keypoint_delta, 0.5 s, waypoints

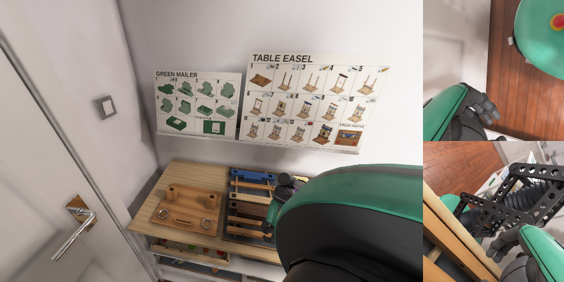R 228 603 286, -36 93 6, -17 0 -99, 32, tips 15 23 124, 24 70 126, 7 70 125, -10 40 66, -21 39 60. L -288 968 -306, 27 72 -64, 50 -67 -54, 25, tips 15 -27 124, 21 -67 126, 4 -66 125, -12 -68 122, -27 -70 109. Base. Head -36 31. Camera 1451, 1 53 85, 100 -1 0

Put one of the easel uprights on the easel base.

R500532500499499497501500506t500500500i500500500r500500501l501500500 L500500500502497497497503502t500500500i500500499m500501500l500499500 B500500500 E500500
